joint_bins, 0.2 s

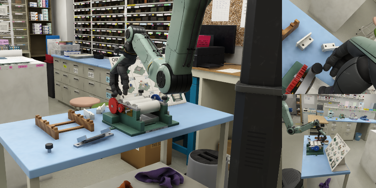R joints 41 9 110 6 -95 -12, 465 -292 135, -18 10 -98, 87 -45 -21, 34, tips 19 29 148, 31 84 150, 8 81 150, -13 49 80. Torso joints 784. Base. Camera -135 867 420, 39 -89 -22, -92 -40 2

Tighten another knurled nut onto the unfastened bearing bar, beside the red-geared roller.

125 130 122 147 131 95 72 128 128 128 128 129 128 128 129 128 128 128 128 128 128 128 128
